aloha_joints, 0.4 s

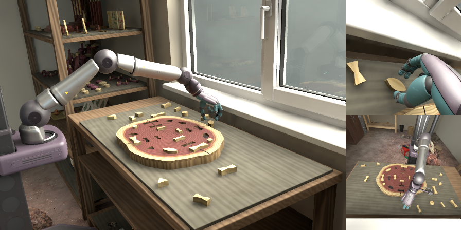R joints 11 60 -2 47 -16 39 30, 791 -174 56, 0 0 -100, 85 -52 0, 37, tips 15 20 124, 24 72 126, 6 73 125, -10 40 66, -21 39 60. Torso joints 516. Base. Camera -97 -1412 582, 46 83 -31, 86 -50 -6
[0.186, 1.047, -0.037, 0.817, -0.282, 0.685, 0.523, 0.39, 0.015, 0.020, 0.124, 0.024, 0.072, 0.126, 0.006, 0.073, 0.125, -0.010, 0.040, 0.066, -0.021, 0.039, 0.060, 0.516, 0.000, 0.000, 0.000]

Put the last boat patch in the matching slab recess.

[0.184, 1.074, -0.047, 0.834, -0.285, 0.644, 0.536, 0.23, 0.015, 0.027, 0.124, 0.024, 0.062, 0.126, 0.006, 0.065, 0.125, -0.010, 0.040, 0.066, -0.021, 0.039, 0.060, 0.516, 0.000, 0.000, 0.000]
